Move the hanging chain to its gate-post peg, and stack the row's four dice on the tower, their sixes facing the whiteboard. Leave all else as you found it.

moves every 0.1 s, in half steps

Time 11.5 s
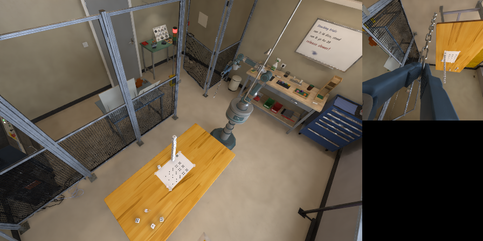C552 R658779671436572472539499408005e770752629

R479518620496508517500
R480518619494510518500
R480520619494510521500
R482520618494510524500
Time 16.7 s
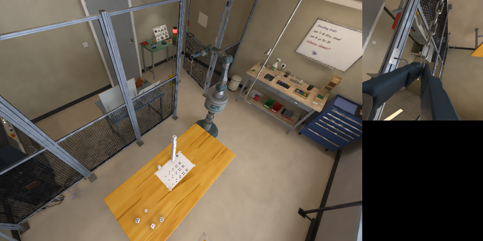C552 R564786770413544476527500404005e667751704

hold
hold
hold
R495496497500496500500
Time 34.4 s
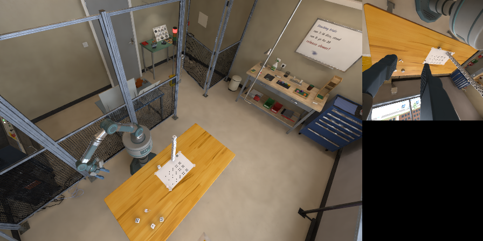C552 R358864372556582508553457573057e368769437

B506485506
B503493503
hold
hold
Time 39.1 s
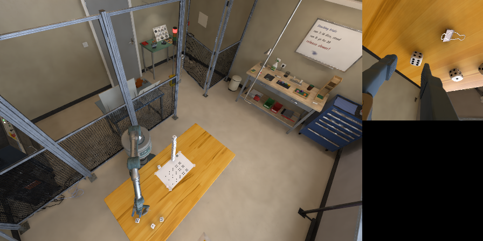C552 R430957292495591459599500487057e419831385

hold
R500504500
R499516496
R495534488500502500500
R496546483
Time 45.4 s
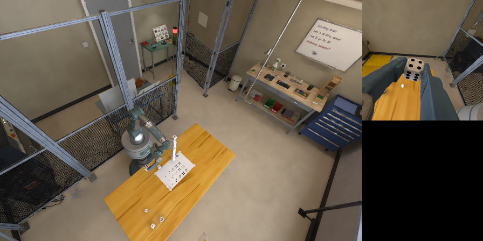C552 R447815373433546442440513579037e421754466

R505442543507480520500
R503458531506486516500
R501474520503492510500
R499488508501496504500
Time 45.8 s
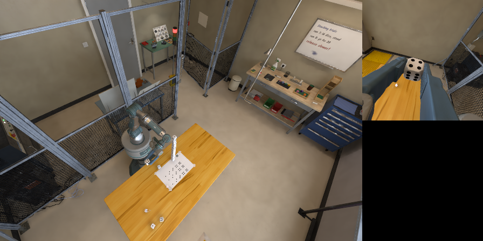C552 R448806379435541436431502572037e416752471

R498494504
hold
hold
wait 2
R497498500
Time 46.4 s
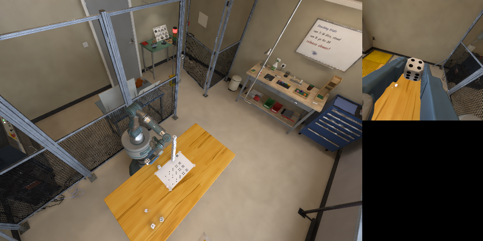C552 R448806380435541436430502572037e415752472

hold
hold
R497498503
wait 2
B500502500
B499509500
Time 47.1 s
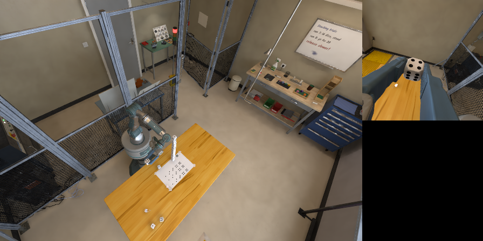C552 R448806380435541436430502572037e415752472

B497520500
B495531500
B494541501
B492549501
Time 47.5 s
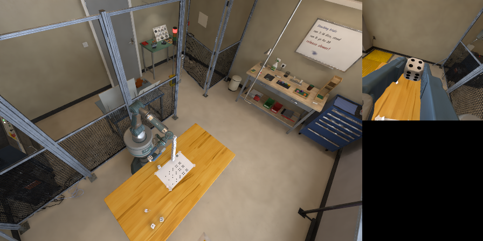C552 R455806389435541436430502571037e422752481

B491557501
B490563500
B490568501
B490571501
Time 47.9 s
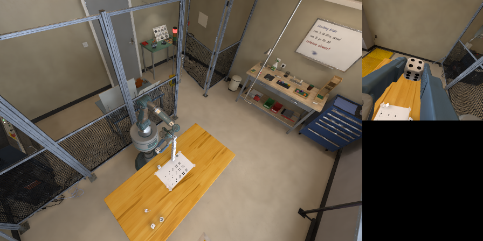C552 R470806409435541436430502571037e437752502

B489572501
B489571501
B490568501
B491564501
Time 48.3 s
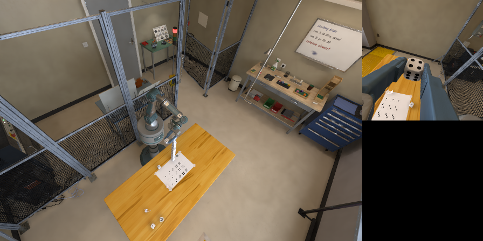C552 R488806433436541435430502571037e454752525

B491559500
B492551500
R494498500500500500500 B493542501
B495533501
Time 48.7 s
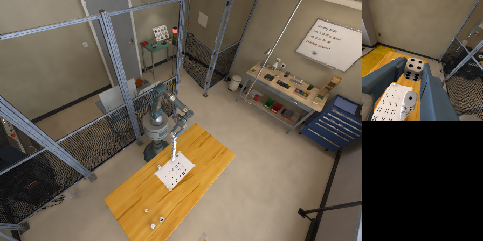C552 R500806450436541435430502571037e466752543

B497523500
B499511500
hold
hold
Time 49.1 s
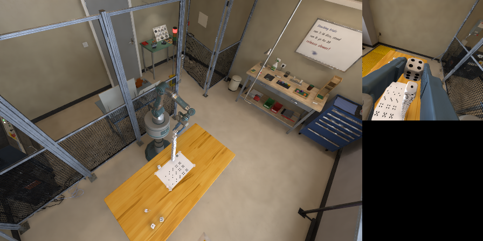C552 R504806456436541435430502571037e470752548

hold
hold
hold
hold
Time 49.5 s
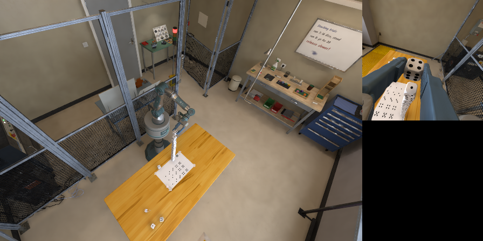C552 R504806456436541435430502571037e470752548

hold
R496498501
R493498501501498502500
R491502502
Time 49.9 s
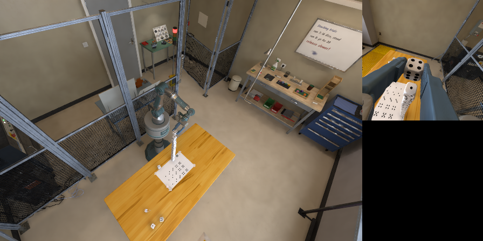C552 R503806455436541435429501570037e470752548

R491508502501498502500
R494514502
R497516500
R498514501500498500500
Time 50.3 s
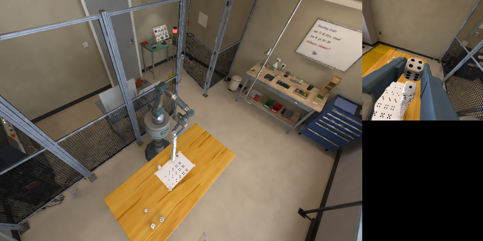C552 R503809455436541435429500570037e470752548

R497508503
R497502503
hold
hold
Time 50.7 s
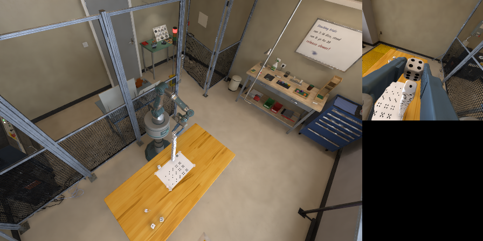C552 R503810455437541434428500569037e470752548

hold
hold
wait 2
R498504504
R498512507
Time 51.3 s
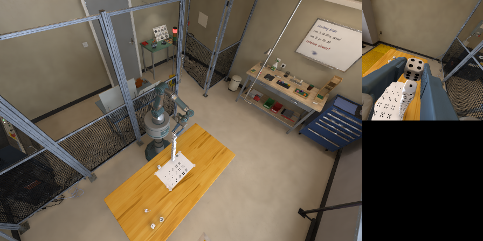C552 R503811456437541434428500569037e470752548

R498524510501502502500
R498534510
R499540508
R499538508
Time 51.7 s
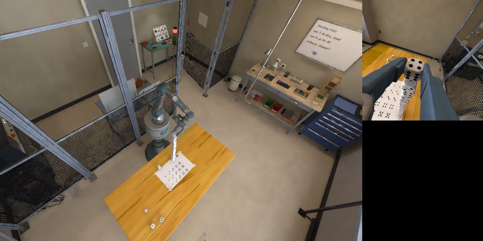C552 R503818457436540435429499570037e472753546

R498530507
R497522505
R497514503
R497510503
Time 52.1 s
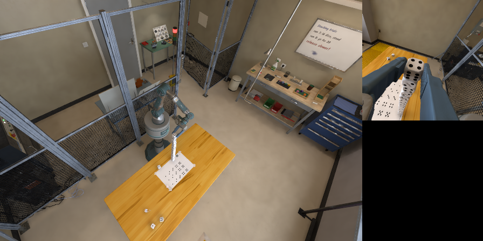C552 R503823458436540435429499570037e474753545

hold
hold
R497498500
hold
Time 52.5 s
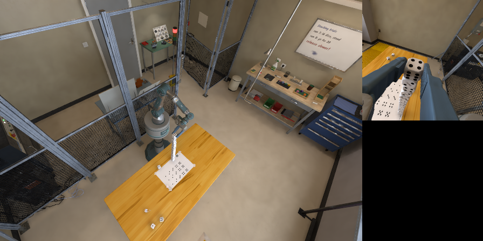C552 R503823457436540435429499570037e474753545

hold
hold
R497498503501500502512
hold
R498498501500500500500
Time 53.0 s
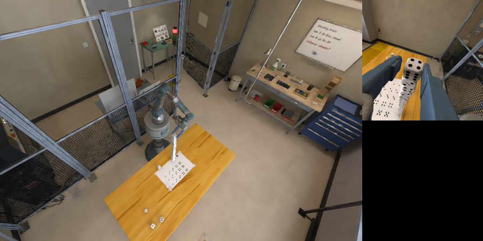C552 R503823457435540435429498570049e474753545

R498498501
hold
R497496503
R495492504
R495480507
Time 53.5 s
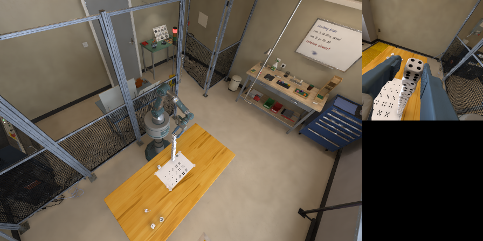C552 R503823458436540435429499570049e474753545

R496464508500500500505
R496442508
R495426510499502498508
R487416516494504500500
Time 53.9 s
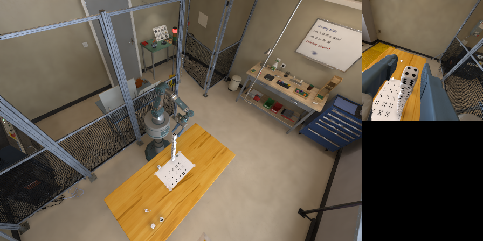C552 R502813459435541435429499570057e470752548

R477414522490508501500
R461424531484512500500
R446440538479518500500
R434464546476522499500
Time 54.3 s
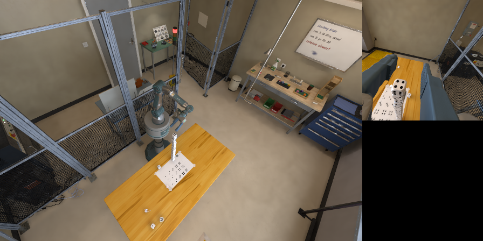C552 R495798465431535437435507575057e462751553

R432486550474524501500
R436502549477522501500
R444510542481520503500
R459512532487516503500
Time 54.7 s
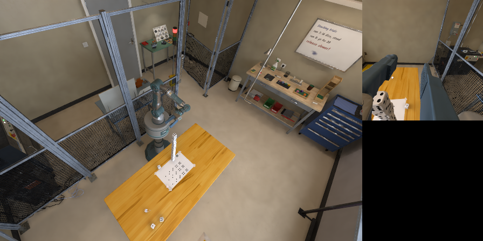C552 R483797474422525443446519582057e457750557

R471508522491510502500
R486502512496506501500
R492500506
hold
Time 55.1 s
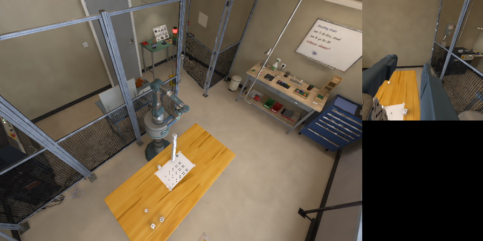C552 R479799477419522446450522584057e456750557

hold
hold
B500496500
B501489500
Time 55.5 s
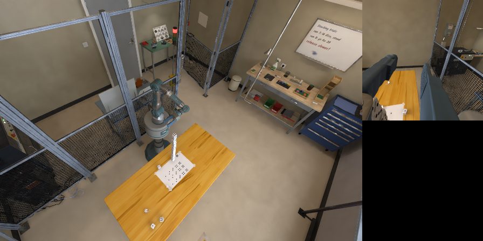C552 R479799476419522446450522584057e456750556

B502481500
B503472500
B503464501
B504457501
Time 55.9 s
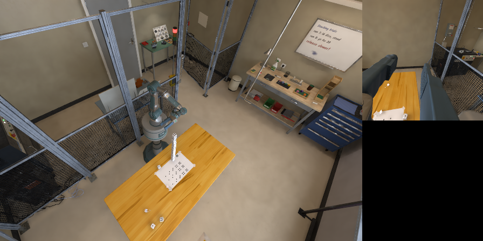C552 R472799467419522446450522584057e450750548

B505450501
B505444500
R496498498 B505438500
B506434500
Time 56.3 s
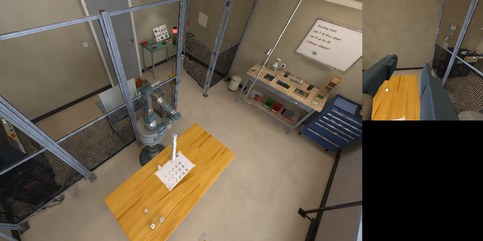C552 R457799449419522446450522584057e436750531

B507430501
B507427501
B507425501
B507424501
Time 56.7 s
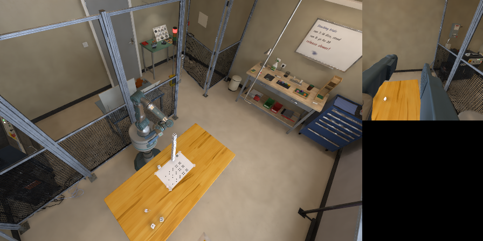C552 R439799425419522445450522584057e418750508

B507424501
B507424501
B506426501
B506429500
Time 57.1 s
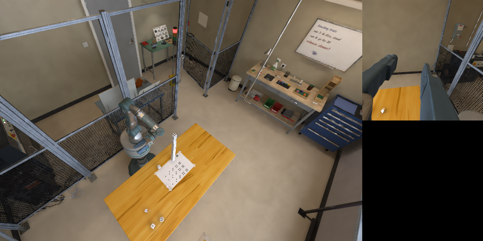C552 R419799401419522445449522583057e398750484

B506433500
B506438501
B505443501
B505449500
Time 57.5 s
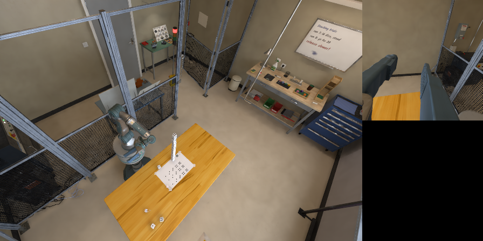C552 R404799381419522445449522583057e382750464

B504455500
B504463501
B503471501
B502479500
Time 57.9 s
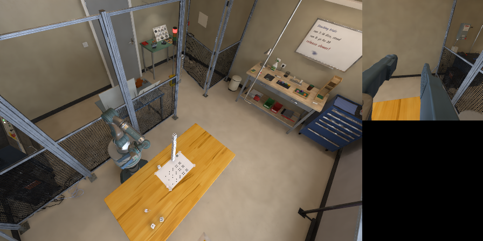C552 R395799370419522445449522583057e372750451

B501487500
hold
hold
hold
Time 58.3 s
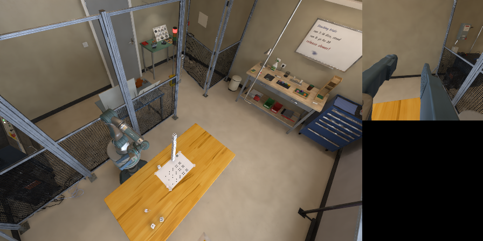C552 R394799369419522445449522583057e370750449

hold
hold
R496510501497504500500
R497526505497508500500
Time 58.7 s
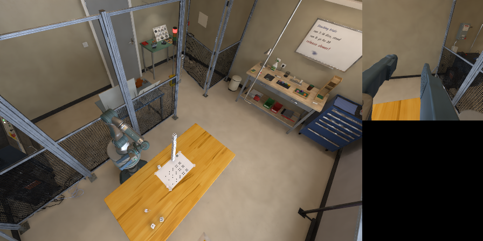C552 R394800369419522446451523584057e371750448

R496550508493516501500
R495568512489524499500
R491586518484532500500
R487594524484534500500
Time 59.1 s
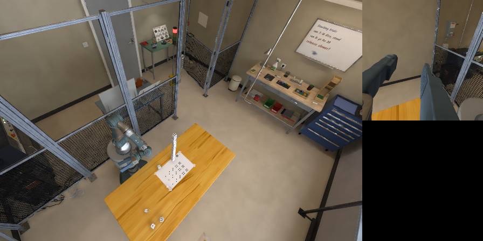C552 R393815371410517460466530589057e383752441

R482594531483536501500
R480588538481536503500
R479582544480536504500
R481576545481536506500
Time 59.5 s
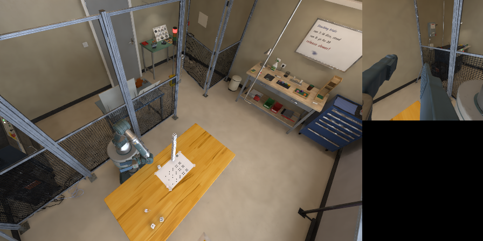C552 R390833379402510481487542590057e398757429

R482568550482536507500
R484564553481536508500
R485558557479534510500
R489554559479534510500
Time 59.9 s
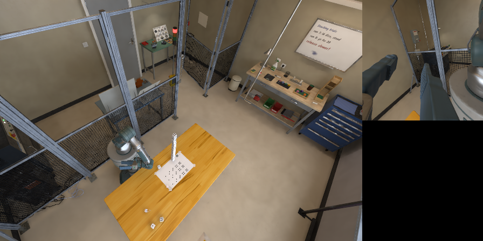C552 R387846389400501504504554584057e410765419

R494548560481534511500
R496546561480534514500
R499542561480534514500
R505540561480534514500
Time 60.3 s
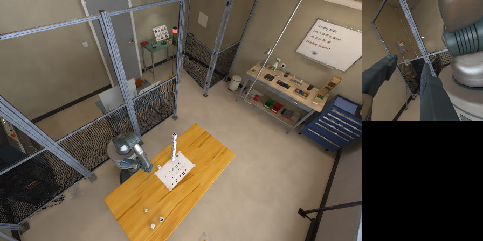C552 R387856401404493527516566573057e418773410

R509536563482532516500
R513536565481532518500
R517534564481532518500
R523532562481532518500
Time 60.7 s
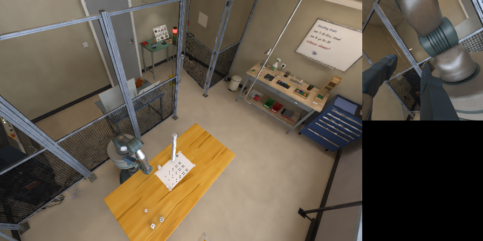C552 R391863414414486548521577560057e424782402

R528530560483532520500
R531528558481532521500
R535528557481532521500
R538528554483532523500
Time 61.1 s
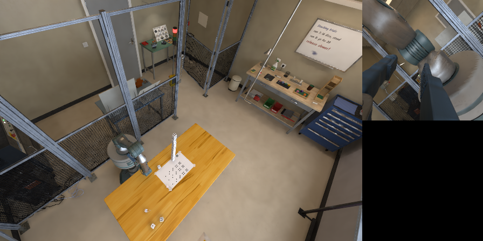C552 R397869425429481567519587545057e427789397

R542528553485530523500
R546528551484530524500
R550528550484530524500
R551528548484532524500
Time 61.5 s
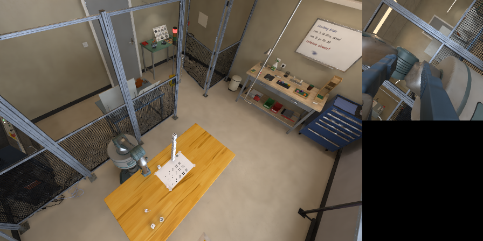C552 R407875436447477582510594533057e430796392

R555530543484530524500
R556530539485530526500
R559530536485530526500
R560530533487530524500
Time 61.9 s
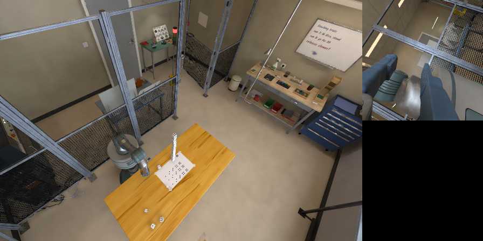C552 R419882443469478593498597522057e432802390

R561532529487530524500
R565534527486530527500
R565534521486530527500
R564536519488530529500
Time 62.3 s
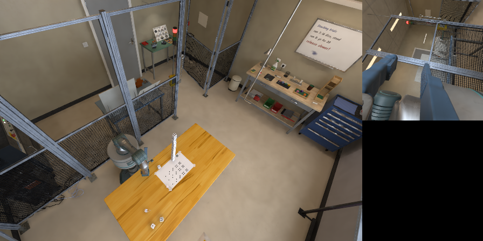C552 R432889448492482598482597516057e434806388

R564538517489530527500
R563538512489528527500
R565538508489528527500
R562538505488528529500
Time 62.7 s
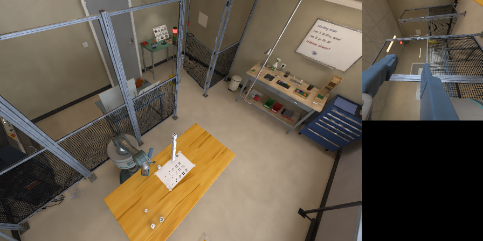C552 R446897450514489598465593515057e436810387

R559540502488530529500
R560542499489530527500
R557544496491528529500
R554544493491528529500
